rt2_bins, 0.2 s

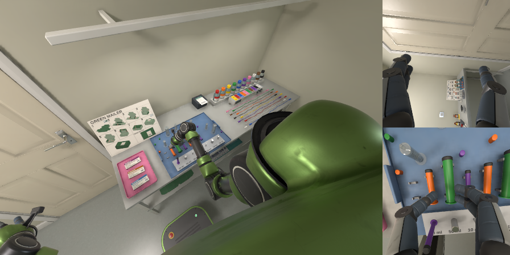R 553 -214 83, 24 -2 -97, -1 -100 2, 32, tips 0 -25 146, 12 24 147, -12 24 147. L 467 483 388, 83 56 0, 0 0 -100, 126, tips 0 75 145, 12 -74 147, -12 -74 147. Base. Head -33 52. Camera 96 -41 899, 52 -34 -78, -55 -84 0

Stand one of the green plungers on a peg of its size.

0 138 124 124 129 152 129 190 128 128 128 128 128 128 128 128 128 128 128 128 128 128 128 0 128 128 128 128 128 128 128 128 128 128 128 128 128 128
